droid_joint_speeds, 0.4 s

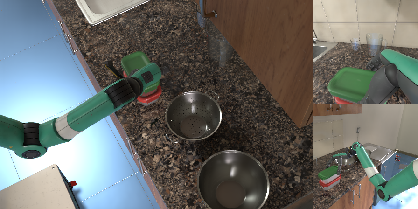R joints 18 24 99 37 -90 6, 717 -17 132, 1 55 -83, 100 -1 0, 116, tips 21 -10 153, 30 127 155, 6 126 155. Camera 442 -855 1385, 18 48 -86, 88 -47 -8

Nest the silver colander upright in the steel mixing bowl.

[0.04, 0.08, 0.19, -0.05, -0.15, 0.10, 0.02, 0.000, 0.000, 0.000, 0.000, 0.000, 0.000, 0.000, 0.000, 0.000]
